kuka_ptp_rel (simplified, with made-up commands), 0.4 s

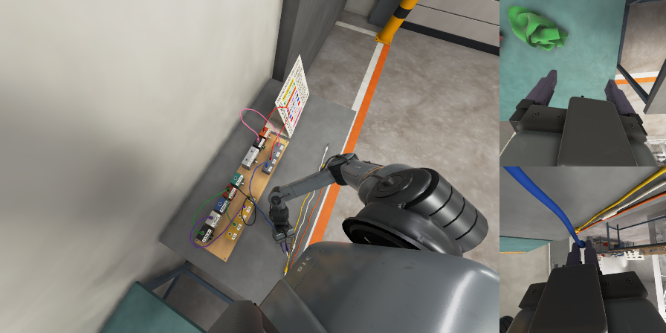R joints 12 37 -75 88 -67 -8 146, 22 -110 78, -67 39 -63, -44 -90 -9, 12. L joints -2 3 67 102 13 -104 -79, 166 627 223, 0 0 -100, 0 -100 0, 94. Torso joints 728. Base. Head -45 68. Camera 200 -40 976, 26 -26 -93, -71 -71 0

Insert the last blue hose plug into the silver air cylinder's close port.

R: PTP_REL {A1 -4.66, A2 16.96, A3 4.60, A4 26.48, A5 12.78, A6 -7.04, A7 0.24}
R: GRIP(0.0)
L: PTP_REL {A1 0.02, A2 0.01, A3 0.00, A4 -0.05, A5 0.00, A6 0.05, A7 0.00}
